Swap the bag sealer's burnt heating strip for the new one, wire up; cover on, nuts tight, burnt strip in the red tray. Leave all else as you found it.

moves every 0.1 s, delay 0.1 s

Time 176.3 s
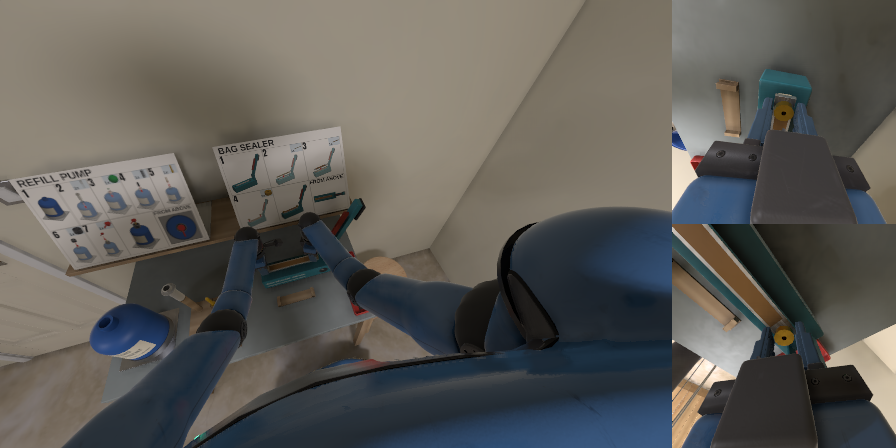C553 R478717365500600499519501598032e520640300 L428717350500600500472500596033e438637274

hold
hold
hold
R501500500501504500500 L500500500500504500500
R501500500501523500500 L500500500500523500500
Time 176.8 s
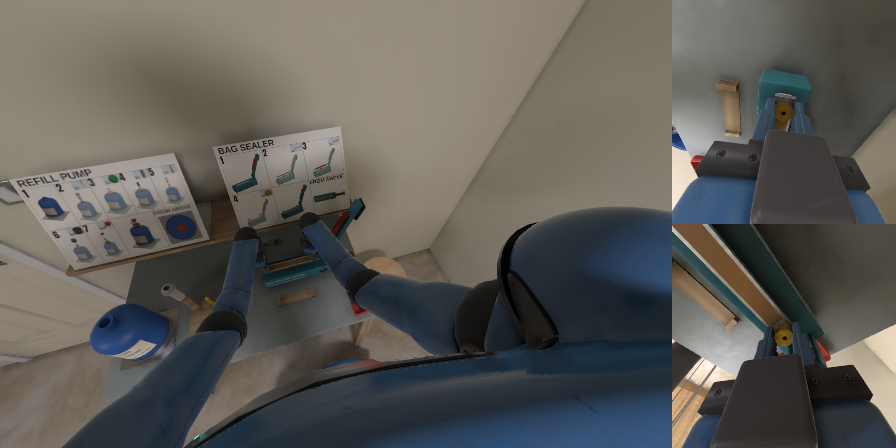C553 R478717365500600499520501598025e520640300 L428717350500600500473500596026e438637274

R501500500500543500500 L500500500500543500500
R500500500500552500500 L500500500500551500500
R500500500500553499500 L500500500500553500500
R500500500500553500500 L500500500500553500500
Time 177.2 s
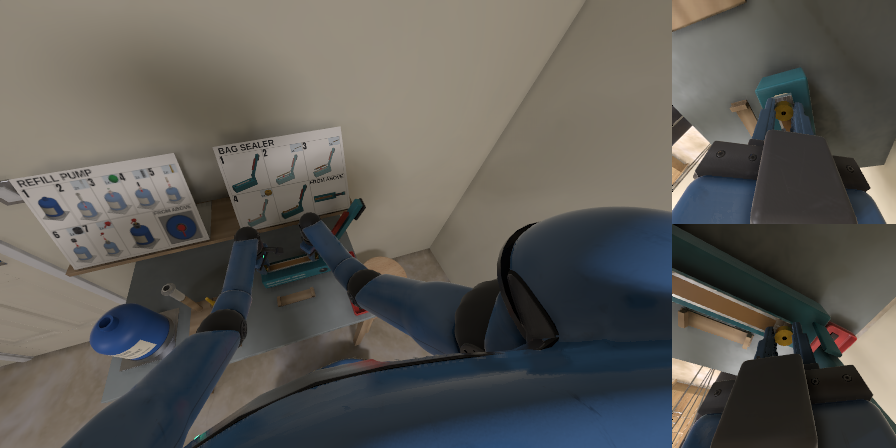C553 R478717365500600500568500574025e520640300 L428717350500600500526500596026e438637274

R500500500500554500500 L500500500500554500500
R500500500500553500500 L500500500500554500500
R500500499500553500500 L500500500500553500500
R500500499500554500500 L500500500500553500500
